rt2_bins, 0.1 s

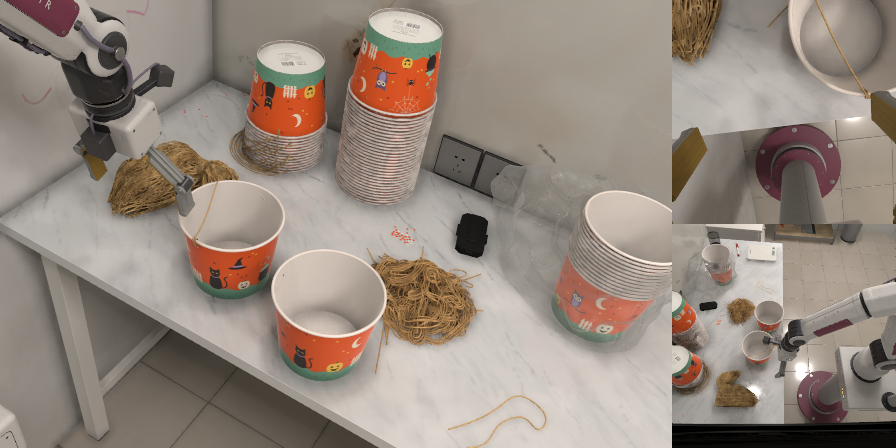R 482 -4 184, 22 0 -98, 8 -100 2, 144. Camera -72 -556 842, 68 29 -67, 49 -87 12

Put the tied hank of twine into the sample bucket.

0 138 139 124 129 116 131 0
